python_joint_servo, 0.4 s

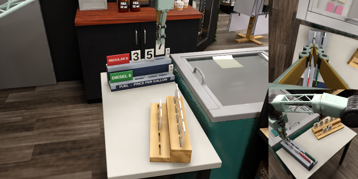R joints -31 67 34 0 79 -156, 964 557 218, 0 0 -100, 11 -99 0, 2. Torso joints 159. Camera 646 -642 668, 12 84 -52, 99 -16 -2
arm.servo_j([-0.537, 1.169, 0.590, 0.001, 1.378, -2.718])
arm.gripper.move(0.002)
torso.move(0.159)

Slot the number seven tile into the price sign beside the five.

arm.servo_j([-0.537, 1.178, 0.603, 0.000, 1.358, -2.727])
arm.gripper.move(0.000)
